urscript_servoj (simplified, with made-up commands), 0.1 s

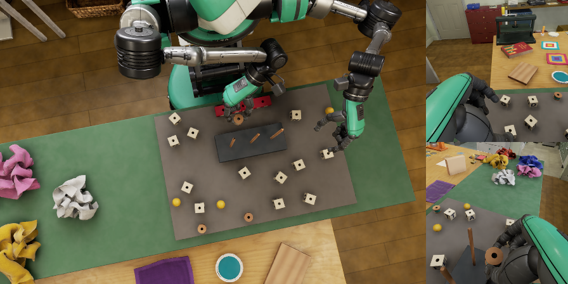R joints 151 6 -104 110 -73 108 9, 428 -7 995, 50 2 -87, 4 -100 0, 13, tips 15 28 124, 16 66 125, 6 45 63, -10 42 57, -22 41 51. L joints 75 67 -27 123 -108 80 -107, 540 215 1045, 22 -50 -84, -95 -30 -7, 34, tips 15 -13 124, 15 -80 125, 6 -44 74, -10 -40 66, -22 -39 59. Torso joints 140. Base. Camera 602 -119 1865, -13 3 -99, 19 98 0
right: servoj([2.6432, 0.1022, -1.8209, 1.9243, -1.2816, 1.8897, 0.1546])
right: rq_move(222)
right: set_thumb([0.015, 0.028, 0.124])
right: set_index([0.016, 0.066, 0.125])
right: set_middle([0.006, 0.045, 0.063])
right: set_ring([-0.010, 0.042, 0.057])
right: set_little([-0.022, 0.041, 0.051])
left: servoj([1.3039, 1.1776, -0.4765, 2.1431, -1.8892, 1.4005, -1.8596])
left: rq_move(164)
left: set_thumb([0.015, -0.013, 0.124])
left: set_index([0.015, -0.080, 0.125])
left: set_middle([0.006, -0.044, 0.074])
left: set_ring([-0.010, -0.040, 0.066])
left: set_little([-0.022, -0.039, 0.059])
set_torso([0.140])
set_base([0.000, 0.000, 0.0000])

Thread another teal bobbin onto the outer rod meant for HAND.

right: servoj([2.6626, 0.0850, -1.7758, 1.8479, -1.3377, 1.8931, 0.0025])
right: rq_move(255)
right: set_thumb([0.016, 0.039, 0.121])
right: set_index([0.017, 0.056, 0.122])
right: set_ring([-0.010, 0.042, 0.056])
right: set_little([-0.021, 0.041, 0.051])
left: servoj([1.3180, 1.0266, -0.5752, 2.0408, -1.9668, 1.3558, -1.9493])
left: rq_move(160)
left: set_thumb([0.015, -0.011, 0.124])
left: set_index([0.015, -0.082, 0.125])
left: set_little([-0.021, -0.039, 0.059])
set_base([0.000, 0.000, 0.0001])
